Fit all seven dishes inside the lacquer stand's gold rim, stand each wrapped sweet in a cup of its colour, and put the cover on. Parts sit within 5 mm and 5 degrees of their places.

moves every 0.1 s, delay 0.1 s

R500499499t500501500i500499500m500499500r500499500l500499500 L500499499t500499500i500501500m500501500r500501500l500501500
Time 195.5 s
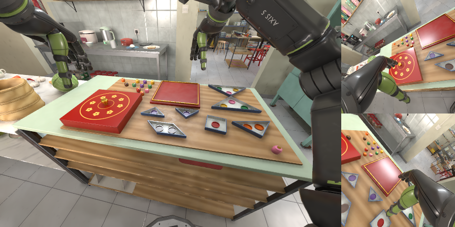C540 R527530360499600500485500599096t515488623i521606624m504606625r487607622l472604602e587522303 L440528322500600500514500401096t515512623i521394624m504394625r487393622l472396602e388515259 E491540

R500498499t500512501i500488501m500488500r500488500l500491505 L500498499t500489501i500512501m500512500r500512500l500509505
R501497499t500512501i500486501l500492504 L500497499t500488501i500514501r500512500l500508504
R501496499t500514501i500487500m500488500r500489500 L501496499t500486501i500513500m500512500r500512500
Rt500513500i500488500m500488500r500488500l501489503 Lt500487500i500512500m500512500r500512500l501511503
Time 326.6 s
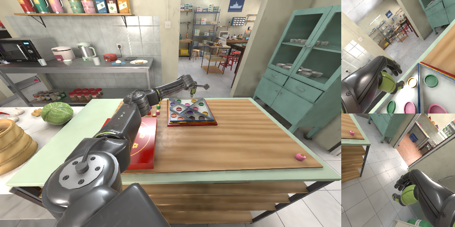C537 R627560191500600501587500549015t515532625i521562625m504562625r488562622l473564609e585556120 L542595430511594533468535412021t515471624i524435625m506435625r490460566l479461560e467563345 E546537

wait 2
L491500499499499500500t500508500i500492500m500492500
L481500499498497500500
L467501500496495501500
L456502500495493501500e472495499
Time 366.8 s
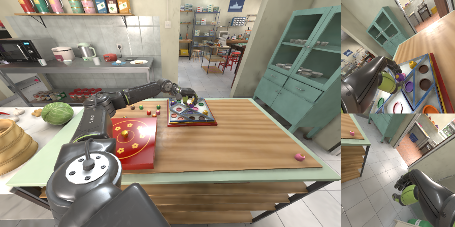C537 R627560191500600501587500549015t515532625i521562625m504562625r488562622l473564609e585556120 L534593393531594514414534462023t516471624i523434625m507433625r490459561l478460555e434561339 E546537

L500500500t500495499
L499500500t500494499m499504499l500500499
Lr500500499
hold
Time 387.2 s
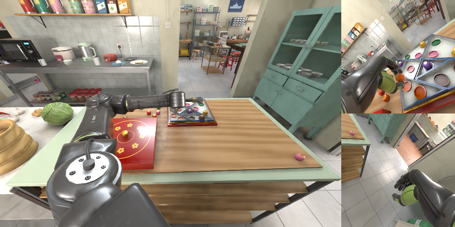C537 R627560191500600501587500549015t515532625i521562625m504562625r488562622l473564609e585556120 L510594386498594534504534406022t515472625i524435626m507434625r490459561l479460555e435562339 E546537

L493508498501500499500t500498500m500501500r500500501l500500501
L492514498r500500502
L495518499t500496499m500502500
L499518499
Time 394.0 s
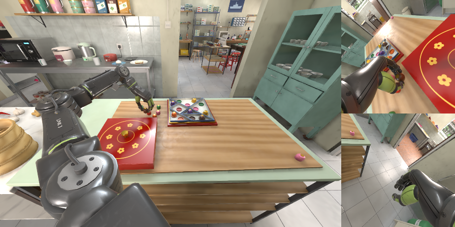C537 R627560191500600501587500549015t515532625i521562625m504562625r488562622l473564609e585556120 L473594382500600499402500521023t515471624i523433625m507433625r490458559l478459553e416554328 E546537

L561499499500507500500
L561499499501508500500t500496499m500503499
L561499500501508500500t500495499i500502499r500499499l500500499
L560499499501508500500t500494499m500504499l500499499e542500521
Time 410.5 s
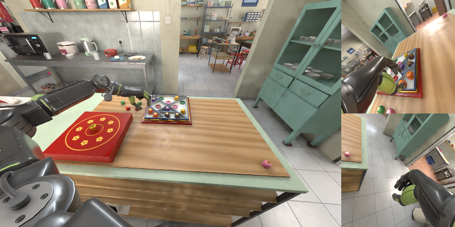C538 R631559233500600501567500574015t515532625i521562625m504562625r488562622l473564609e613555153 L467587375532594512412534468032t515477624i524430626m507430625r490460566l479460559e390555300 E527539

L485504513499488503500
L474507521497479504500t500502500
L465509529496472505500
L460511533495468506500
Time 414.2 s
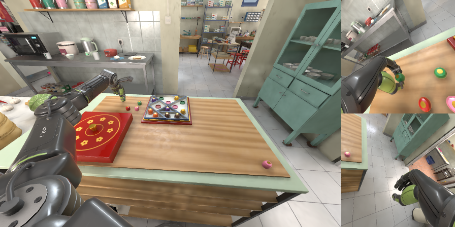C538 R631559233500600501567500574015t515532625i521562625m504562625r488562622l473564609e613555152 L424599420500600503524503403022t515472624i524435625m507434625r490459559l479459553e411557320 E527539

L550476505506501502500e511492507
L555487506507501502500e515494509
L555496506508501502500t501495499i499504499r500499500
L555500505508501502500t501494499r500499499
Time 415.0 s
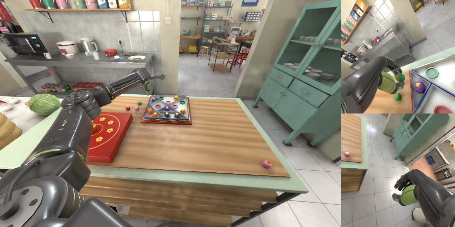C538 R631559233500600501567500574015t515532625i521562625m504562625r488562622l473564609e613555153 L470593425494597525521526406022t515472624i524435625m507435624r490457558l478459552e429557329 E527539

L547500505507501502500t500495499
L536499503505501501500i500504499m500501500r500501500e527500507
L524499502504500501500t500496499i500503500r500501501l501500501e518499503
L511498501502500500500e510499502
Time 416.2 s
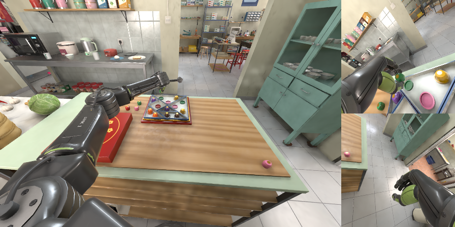C538 R631559233500600501567500574015t515532625i521562625m504562625r488562622l473564609e613555153 L487592427493594533520534408023t515472624i524434625m506434625r490459561l479460555e441557332 E527539

Lt501494499i500505499m500503499r500499499l500499499
L498499499t501493499r499499498l500499498
L497499499
Lt501494499i499504499r500500498
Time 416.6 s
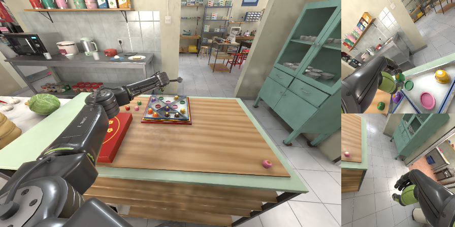C538 R631559233500600501567500574015t515532625i521562625m504562625r488562622l473564609e613555153 L486592427493594533520534408022t515472624i524435625m506435625r490458559l478459553e441557332 E527539

Lt501495499i499503499m500501500r500500499
Lt501496499r500500501
Lt501497499l501500501
L499501499t501498500i500502500m500501500r500501502l501501502
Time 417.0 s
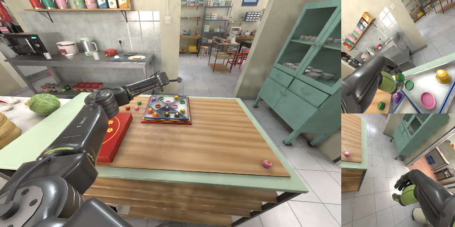C538 R631559233500600501567500574015t515532625i521562625m504562625r488562622l473564609e613555153 L486592427493594533520534408023t515472624i524435625m506435625r490458559l478459553e441557332 E527539

L499504499r500501502
L499509499t500496500i499503500
L499513499l500500501
L499515499t500497499i499502499m501500500r500500501
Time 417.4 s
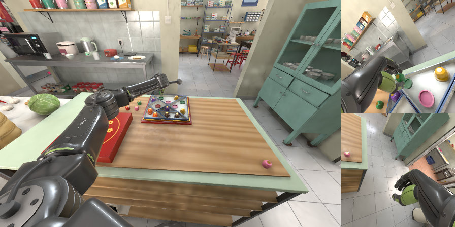C538 R631559233500600501567500574015t515532625i521562625m504562625r488562622l473564609e613555153 L486596426493594533520534408023t515473625i524435626m506435625r490459561l479460555e441559332 E527539

L499515499500501500500t500498499i500502499l500500501
L499513499r500500502l500500501
L499510499l500500502
L499507499t500499500i500501500r500500501l500500501
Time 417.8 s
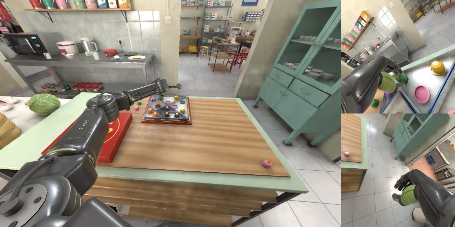C538 R631559233500600501567500574015t515532625i521562625m504562625r488562622l473564609e613555153 L486603426493594533519534408023t515473624i524435626m507434625r490459563l478460557e440562331 E527539

L499502500t500499500i499500500r500500499l500500499
L499499501t500502500i500498500m500498500
Lt500504500i500496500m500495500
Li500496500
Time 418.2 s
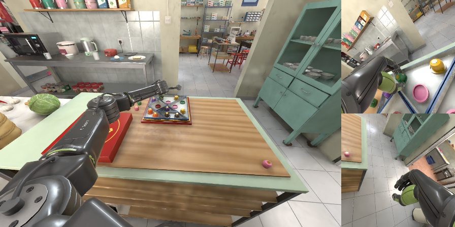C538 R631559233500600501567500574015t515532625i521562625m504562625r488562622l473564609e613555153 L486603427493594533519534408028t515475625i524433626m507432625r490459562l478460556e441562331 E527539

Li500497500
Li500498500
L498495499t500504500i500496500m500497500r500500502l501500502
L497487499
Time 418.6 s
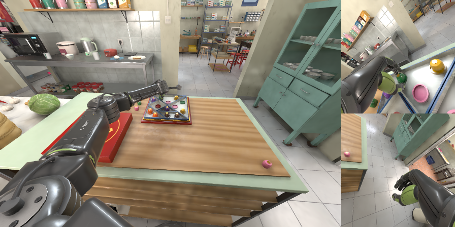C538 R631559233500600501567500574015t515532625i521562625m504562625r488562622l473564609e613555153 L486603426493594533519534408034t515478625i524429626m507429625r490459562l478460556e440562331 E527539

L489478498498501499500t500502500i500498500r500500502l501501502
L477473494494502499500r500500502l500500502e479485496
L464476491491503498500e470484493
L455485489489504497500m499500500l500500501e465487490
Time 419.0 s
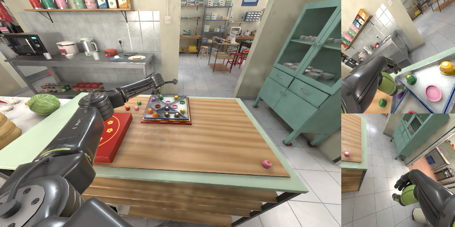C538 R631559233500600501567500574015t515532625i521562625m504562625r488562622l473564609e613555152 L477594424495596527517527405038t515480625i524427626m507427625r490459565l479461559e432557330 E527539

L450495487487505498500r500501501
L449499487486505498500
L453505488487505498500
L460515490489504499500
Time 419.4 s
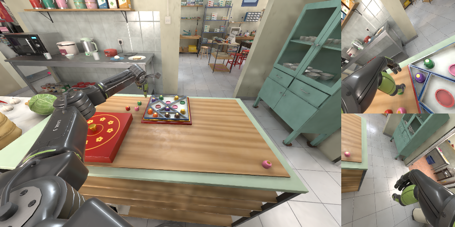C538 R631559233500600501567500574015t515532625i521562625m504562625r488562622l473564609e613555152 L457594418500600508510508401038t515480625i524427626m506427625r490460566l479461559e419555325 E527539

L471522493492503500500
L485521496
L494515498499500500500
hold
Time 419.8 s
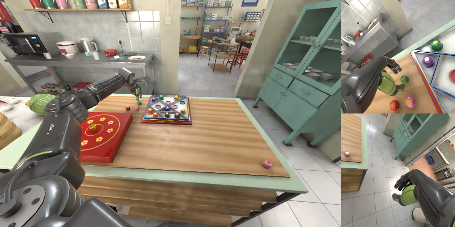C538 R631559233500600501567500574015t515532625i521562625m504562625r488562622l473564609e613555152 L449602416500600500507500400038t515480625i524427626m506427625r490460566l479461559e416558323 E527539

hold
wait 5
L501500500
hold
L501499500
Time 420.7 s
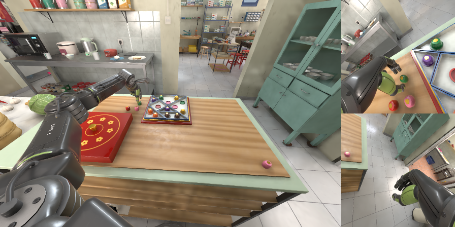C538 R631559233500600501567500574015t515532625i521562625m504562625r488562622l473564609e613555152 L449603416500600500507500400038t515480625i524427626m506427625r490460566l479461559e416558323 E527539

hold
hold
L499506500
L499512500499500499500t500494500i500506500m500505500
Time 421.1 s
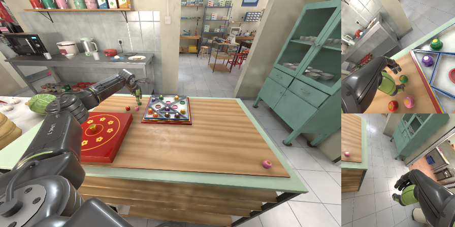C538 R631559233500600501567500574015t515532625i521562625m504562625r488562622l473564609e613555153 L449603416500600500507500400038t515480625i524427626m506427625r490460566l479461559e416558323 E527539

L499515500
L499513500499501499500t500495500i500506500m500505500
L499508500t500499500i500502500m500501500
Lt501493499i499504499m500503499r500500499l500500499
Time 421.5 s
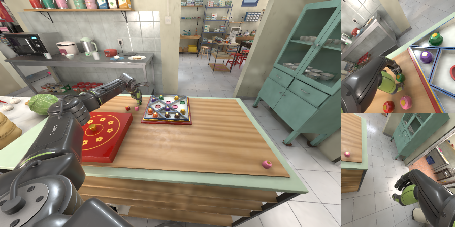C538 R631559233500600501567500574015t515532625i521562625m504562625r488562622l473564609e613555152 L449609416501600499506499400026t515474625i524433626m506432625r490460566l479461559e417560323 E527539

Lt500498500i500502500m500503500r500499500l501500500
Lt500495499i500504499m500502499r500500499
Lt500492498i500506499m500503499r500500497l500499498
Lt500493498i499505499l500500497
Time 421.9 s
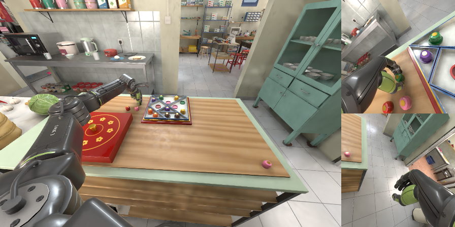C538 R631559233500600501567500574015t515532625i521562625m504562625r488562622l473564609e613555152 L449609417501600499506499400022t515472624i524435625m506434625r490460565l479461559e417560323 E527539

L500498500r500500497l501500497
L500492499t501495499i499504499r500500497l501499498
L503484499501500500500t501496499m500502500l500500498
L511474499502500500500i500503499r500499498l500499498
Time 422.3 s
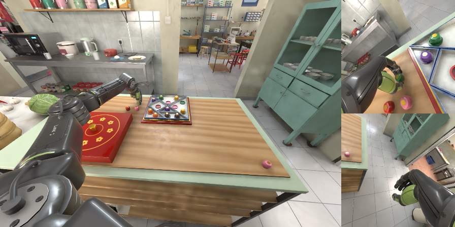C538 R631559233500600501567500574015t515532625i521562625m504562625r488562622l473564609e613555152 L449606416501600499506499400022t515472624i524435626m506434625r490460561l479460555e417559323 E527539

L522467499503501500500t501496499
L536468498504502500500t501496499e509487505
L545475497506502500500t500497500m500501500l500500501
L551485497507503501500r500500501
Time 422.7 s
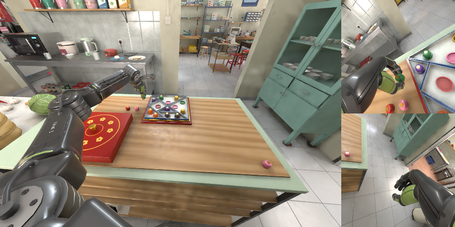C538 R631559233500600501567500574015t515532625i521562625m504562625r488562622l473564609e613555153 L463594416501600506504506400023t515473624i524436625m506434625r490459560l479459554e420555325 E527539

L552494497507503501500t500496499
L553499497507503500500t501497499i500501500
L553500497507503500500r500500501l500501501
L553500496507503500500t501498500e527500509
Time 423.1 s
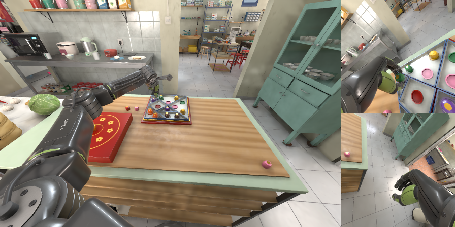C538 R631559233500600501567500574015t515532625i521562625m504562625r488562622l473564609e613555152 L486592415501599516500516401023t515473624i524435626m506434625r490459561l479460555e430556329 E527539

L552500496507503500500t500498500r500500502l500501501
L552499497507503500500
L551499497507503500500m500500499l501500501
L548499497507502500500t500498500
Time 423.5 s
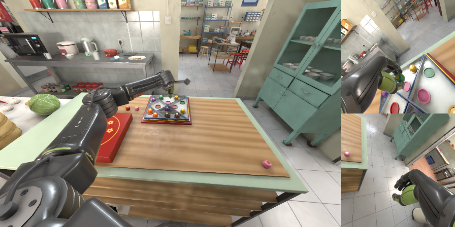C538 R631559233500600501567500574015t515532625i521562625m504562625r488562622l473564609e613555152 L508592414501596526496526404023t515473625i524435626m506434625r490459563l479461556e443557332 E527539

L544499497507502500500
L533499497505502500500r500500501l500500501
L521499498503501499500e515497500
L509499499502501499500t500499499e508497501
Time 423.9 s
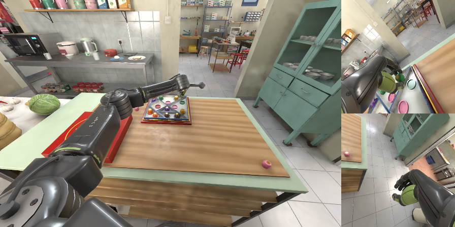C538 R631559233500600501567500574015t515532625i521562625m504562625r488562622l473564609e613555152 L523592413502594533494533406023t515473625i524435626m506434625r490459564l479461557e454557333 E527539

Lm500500501l500500501
hold
Lt500495499m500501500
Lt501493499i499503499m500502499r500500498l500500498
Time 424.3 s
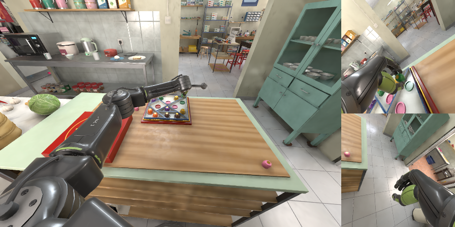C538 R631559233500600501567500574015t515532625i521562625m504562625r488562622l473564609e613555153 L524592413503594534493534406023t515473624i524435626m506434625r490459564l479461558e455557333 E527539

Lr500500497
Lt501495499l501500498
Lt500496499r499499498l500499498
hold
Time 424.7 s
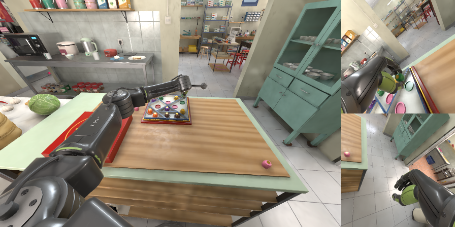C538 R631559233500600501567500574015t515532625i521562625m504562625r488562622l473564609e613555153 L524592413503594534493534406022t515472624i524435625m506434625r490459561l479460556e455557333 E527539

hold
Lt500497500
L497499499
Lt501496499
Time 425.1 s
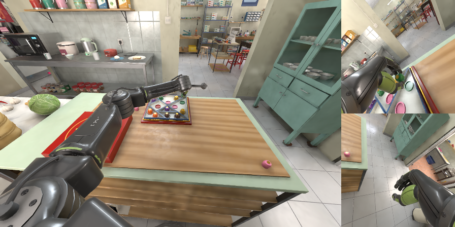C538 R631559233500600501567500574015t515532625i521562625m504562625r488562622l473564609e613555153 L524592413503594534493534406023t515473625i524435625m506434625r490458560l478460555e454557333 E527539

Lt501496499i500502500m500501500
Lt501497499r500501501l501500501
hold
L499501500t500498500m501500500r500501502
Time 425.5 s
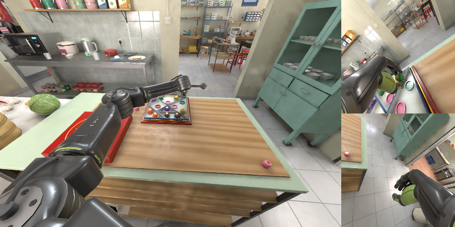C538 R631559233500600501567500574015t515532625i521562625m504562625r488562622l473564609e613555153 L524592413503594534493534406023t516473624i524435626m506434625r490459561l479460556e454557333 E527539

L499504500t500499500l500501501
L499509499500499500500i500501500r500500502l500501502
L499513499
L498516499
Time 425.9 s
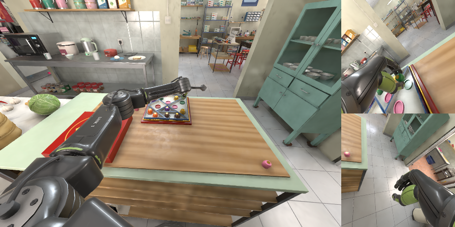C538 R631559233500600501567500574015t515532625i521562625m504562625r488562622l473564609e613555153 L524596413502594534494534406024t516473625i524435626m507434625r490460563l478461557e455559333 E527539

L498516499m499500500r500500501
L498515499
L499510499r500500501l501500501
L499507500t500499500i500501500
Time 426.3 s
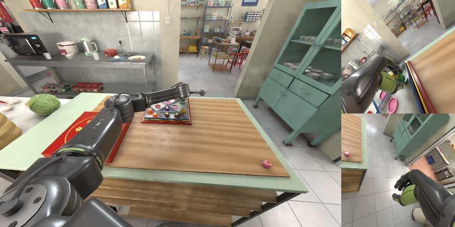C538 R631559233500600501567500574015t515532625i521562625m504562625r488562622l473564609e613555153 L523603413502594534494534406024t516473625i524435626m506433625r490460564l479461558e454562332 E527539

L499502501t500501500i500501500m501500500r500500499l500500499
Lt500502500i500498500m501498500r500500499l499500499
Lt500504500i500495500m500495500
Lt500504500m500496500
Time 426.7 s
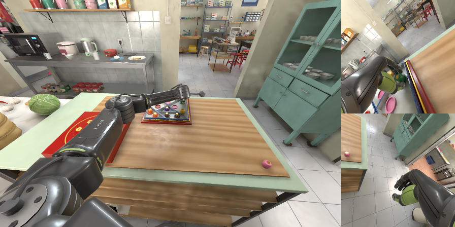C538 R631559233500600501567500574015t515532625i521562625m504562625r488562622l473564609e613555153 L524603413502594534494534406028t515475625i524433626m507431625r490460564l478461557e455563332 E527539

Lm500498500
L499499500t500501500i500497500r500500501l501500501
L498495500500499500500t500503500i500496499m500497500r500500502
L496488499t500502500l501500502
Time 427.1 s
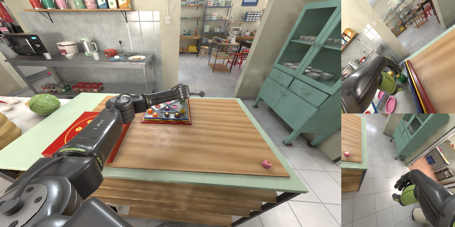C538 R631559233500600501567500574015t515532625i521562625m504562625r488562622l473564609e613555153 L523603413502594534495534406035t515478625i524428626m507429625r490460564l478461558e455563332 E527539

L487483497498499500500
L473482495496497500500r500500501
L461485494495495500500i499500500e469490498
L452492492494495500500e462491496
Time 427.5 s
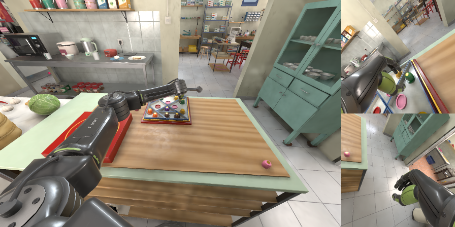C538 R631559233500600501567500574015t515532625i521562625m504562625r488562622l473564609e613555152 L513596411500595530498530405038t515480625i524426625m507426625r490460566l479461560e446559332 E527539

L447498491493494500500e461495494
L445500490492494500500e460497491
L445498490492494499500e462496490
L445499491493494499500e462496487
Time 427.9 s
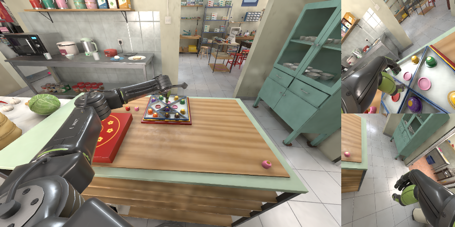C538 R631559233500600501567500574015t515532625i521562625m504562625r488562622l473564609e613555152 L491596407499598520507520402038t515480625i523427625m507426625r490460566l479461560e429557329 E527539

L445499491493493500500
L446498490493493499500
L446500490492494499500
L446499491492494499500
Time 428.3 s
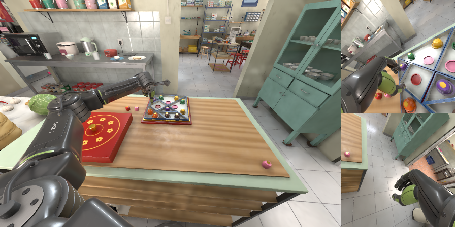C538 R631559233500600501567500574015t515532625i521562625m504562625r488562622l473564609e613555152 L467596403499600509516509402038t515480625i523427625m507426625r490460566l479461560e414556322 E527539

L449502491493494499500
L456508492495495499500
L468512494496496499500
L483514497
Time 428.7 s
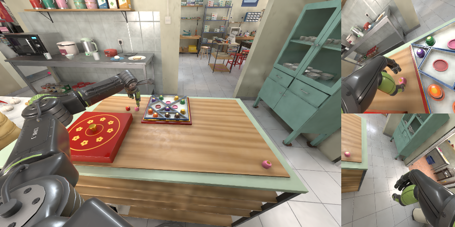C538 R631559233500600501567500574015t515532625i521562625m504562625r488562622l473564609e613555153 L449599399500600501524501403038t515480625i523427625m507426625r490460566l479461560e405557316 E527539

L493512499
hold
hold
L501499500
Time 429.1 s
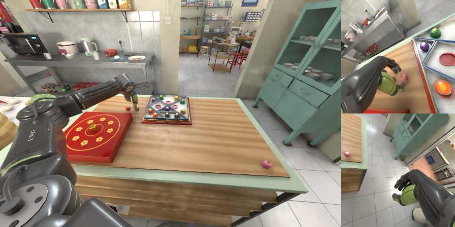C538 R631559233500600501567500574015t515532625i521562625m504562625r488562622l473564609e613555152 L447602399500600500524500403038t515480625i523427625m507426625r490460566l479461560e404557315 E527539

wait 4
L501499500
L502500501
hold
hold
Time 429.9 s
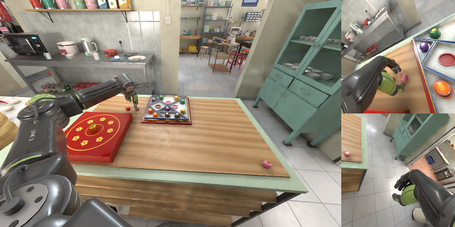C538 R631559233500600501567500574015t515532625i521562625m504562625r488562622l473564609e613555152 L448603399500600500524500403038t515480625i523427625m507426625r490460566l479461560e405557315 E527539

hold
L500505502499500500500
L500512504499500499500t500494500i500504500m500505500
L500515504
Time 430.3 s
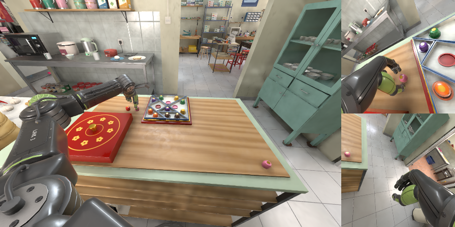C538 R631559233500600501567500574015t515532625i521562625m504562625r488562622l473564609e613555153 L448605400500600499524499403036t515478625i523428625m507427625r490460566l479461560e405558316 E527539

L500514501t500494500i500504500m500505500
L500508500t500496500i500504500m500505500
Lt500500499i500502500m500501500
Lt500494499i500502500m500503499r500500499l500500499
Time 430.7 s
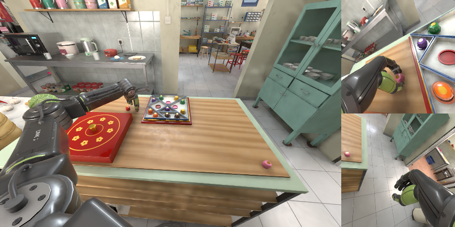C538 R631559233500600501567500574015t515532625i521562625m504562625r488562622l473564609e613555152 L448609401501600499524499403025t515473625i523433625m507433626r490460566l479461560e406559316 E527539

Lt501488497i500504499m499505498r500500497l500500497
Lt500489498i500503499l501500497
Li500504499m500506498r500500497
L500498500t500494498i500503499r500500497l501499498
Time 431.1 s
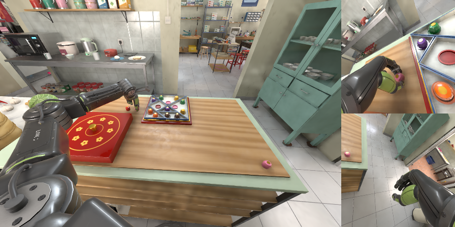C538 R631559233500600501567500574015t515532625i521562625m504562625r488562622l473564609e613555152 L448609401501600499524499403022t515470624i524434625m506433625r490460563l479461557e406559316 E527539

L501492500t500495499m500505499l501500498e500493501
L503483501t500495499i499501500r500500497l500500498e502493502
L512473503500502500500t500495499m500504499l500500498e507493506
L523468506500504500500m500503499r500499498
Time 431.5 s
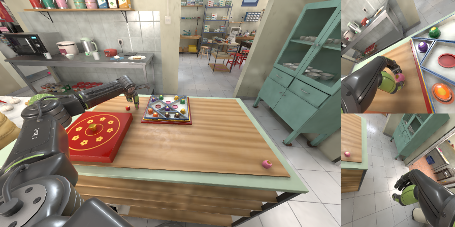C538 R631559233500600501567500574015t515532625i521562625m504562625r488562622l473564609e613555153 L450603401501600499523499403022t515471624i523434625m506433626r490460560l479460554e407557317 E527539

L536470510500506501500t500496499i500501500l500499499
L545478513500507501500l500499500
L549489514500508500500t500497499m500503499r500499501
L550496515500508500500l500500501
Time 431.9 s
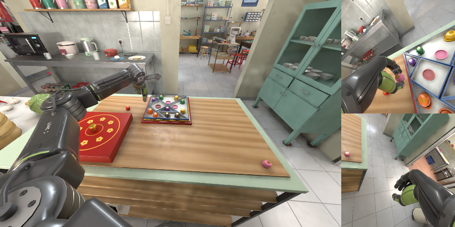C538 R631559233500600501567500574015t515532625i521562625m504562625r488562622l473564609e613555153 L467593406500600499513499401023t515471624i523434625m506433626r490459559l479459553e419554325 E527539

L550499514500508500500
L550499514501508500500t500496499
L548499513501508500500t500494499
Re500499500 L543499512501508500500m500504499r500500499e541496509
